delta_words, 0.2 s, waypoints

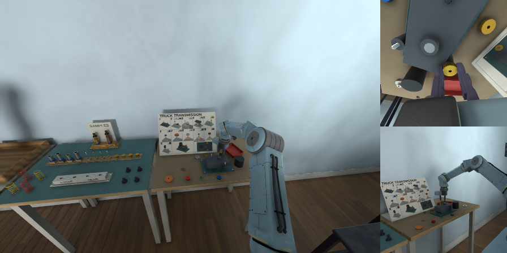R 215 609 696, 0 100 0, -71 0 70, 23. Camera 1488, 0 51 86, 100 0 0

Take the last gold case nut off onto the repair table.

R right 1 up 1 ccw 4 close 23
